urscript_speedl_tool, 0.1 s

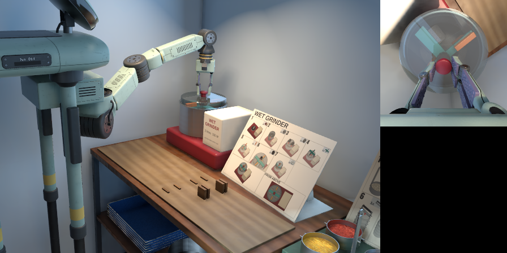R 82 442 1799, 0 100 0, -99 0 10, 34. Base. Camera 1479, 1 33 95, 100 -4 0

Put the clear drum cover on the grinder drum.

speedl(in_tool([-0.001, 0.000, -0.051, 0.00, 0.00, 0.00]), a=5)
rq_move(255)
set_base([0.000, 0.000, 0.00])
